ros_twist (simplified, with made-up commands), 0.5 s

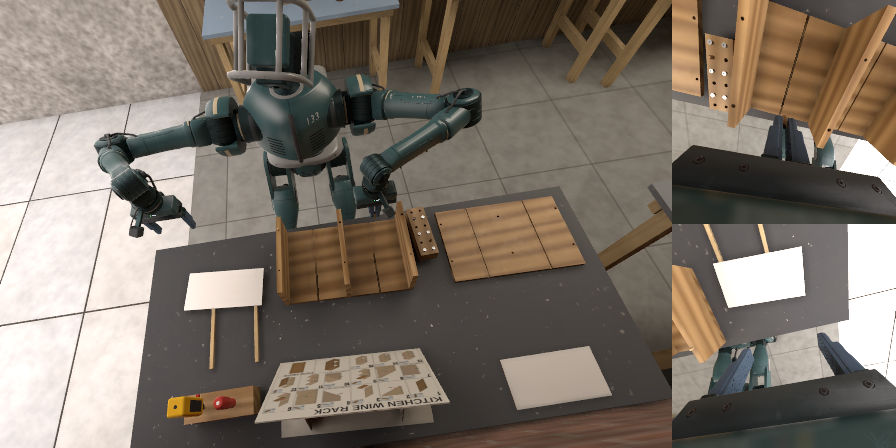R 356 -374 279, 0 1 -100, -1 -100 -1, 89. L 376 198 214, 0 0 -100, 1 -100 0, 6. Base. Camera 888 86 1105, -49 -1 -87, 14 99 -8

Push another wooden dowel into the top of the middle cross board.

right_twist: {linear: {x: 0.000, y: 0.000, z: 0.000}, angular: {x: 0.00, y: 0.00, z: 0.00}}
right_gripper: {position: 0.089}
left_twist: {linear: {x: -0.051, y: -0.182, z: -0.045}, angular: {x: 0.00, y: 0.00, z: 0.00}}
left_gripper: {position: 0.000}
cmd_vel: {linear: {x: 0.000, y: 0.000}, angular: {z: 0.000}}
